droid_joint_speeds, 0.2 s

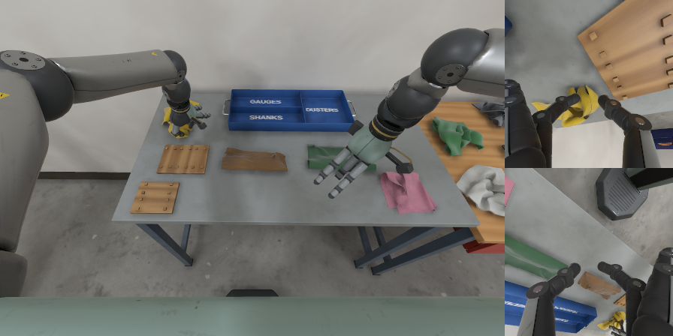R joints 115 58 -113 121 -73 14 23, 452 -248 202, 0 16 -99, -65 75 13, 25, tips 0 -22 145, 23 101 131, 0 21 146, -23 103 129. L joints 94 20 -120 60 -61 -1 97, 727 252 84, 27 17 -95, -79 60 -12, 27, tips 0 23 145, 23 -101 131, 0 -21 147, -23 -102 130. Torso joints 813. Base. Head 0 54. Camera 129 -1 669, 58 0 -81, 0 -100 0

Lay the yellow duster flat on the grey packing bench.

[0.00, 0.00, 0.00, -0.01, 0.00, 0.00, 0.00, 0.80, 0.000, 0.000, 0.000, 0.000, 0.000, 0.000, 0.000, 0.000, 0.000, 0.000, 0.000, 0.000, -0.21, -0.12, -0.07, -0.46, 0.17, 0.11, -0.24, 0.79, 0.000, 0.000, 0.000, 0.000, 0.000, 0.000, 0.000, 0.000, 0.000, 0.000, 0.000, 0.000, 0.000, 0.000, 0.000, 0.00, 0.00, 0.00]
